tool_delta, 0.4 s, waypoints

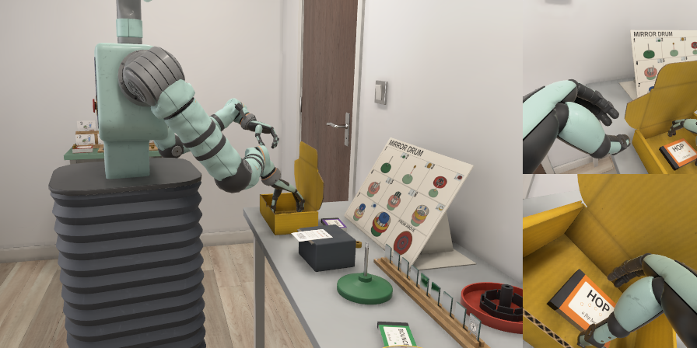R 81 475 1416, 0 100 0, 98 0 20, 72, tips 12 -3 104, 18 81 105, 3 82 105. L 24 297 1627, 15 67 -73, -98 0 -21, 24, tips 13 -21 104, 18 -58 105, 3 -58 105. Base. Camera 515, 0 24 97, 100 0 0

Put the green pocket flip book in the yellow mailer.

R474494418500499500500t500500500i500500500m500500500 L500500500500500500501t500500500i500500500 B500500500
